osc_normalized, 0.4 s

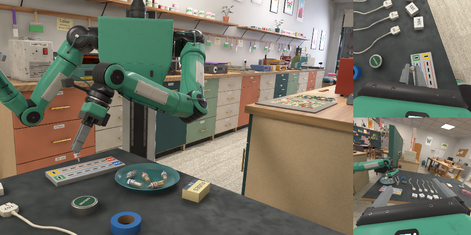R 515 -429 327, 72 69 -7, 67 -65 36, 110. L 715 -89 95, 32 -35 -88, -90 -40 -17, 15. Camera 1452 142 351, -97 4 -22, 3 100 5

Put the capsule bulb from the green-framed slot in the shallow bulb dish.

[0.000, 0.000, 0.000, 0.000, 0.000, 0.000, -1.00, -0.071, 0.202, 0.025, 0.322, -0.045, -0.315, 0.77]
